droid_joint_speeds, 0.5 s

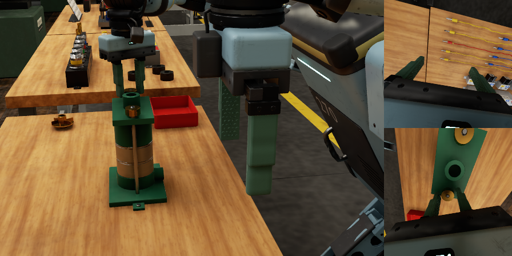R joints 141 33 -97 94 -72 93 -57, 524 -154 209, 0 1 -100, 89 46 0, 37. L joints 19 119 30 96 121 -102 20, 420 458 327, 0 0 -100, 0 100 0, 110. Torso joints 360. Base. Camera 520 867 516, -12 -92 -37, -99 13 -1

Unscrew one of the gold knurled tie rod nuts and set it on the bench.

[0.12, -0.02, -0.17, 0.00, 0.08, -0.10, 2.12, 0.66, 0.00, 0.00, 0.00, 0.00, 0.00, 0.00, 0.00, 0.00, 0.000, 0.000, 0.000, 0.000]
